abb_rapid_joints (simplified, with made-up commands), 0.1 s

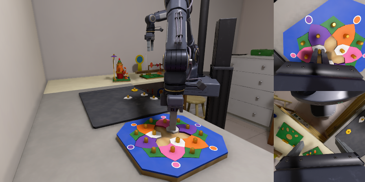R joints -30 10 4 107 -18 75 40, 342 -90 281, 0 0 -100, 0 100 0, 110. L joints 73 30 -19 88 12 44 -86, 90 669 34, 0 0 -100, -17 99 0, 11. Torso joints 510. Base. Camera 56 1183 304, 29 -92 -27, -95 -30 -2
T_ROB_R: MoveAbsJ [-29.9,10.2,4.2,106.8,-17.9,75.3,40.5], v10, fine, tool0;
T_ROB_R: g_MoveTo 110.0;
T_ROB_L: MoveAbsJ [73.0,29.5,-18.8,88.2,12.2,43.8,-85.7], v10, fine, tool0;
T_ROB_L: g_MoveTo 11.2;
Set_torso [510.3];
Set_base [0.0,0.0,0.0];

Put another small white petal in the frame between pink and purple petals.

T_ROB_L: MoveAbsJ [72.9,29.2,-18.8,88.8,12.2,43.5,-85.7], v30, fine, tool0;
T_ROB_L: g_MoveTo 0.0;
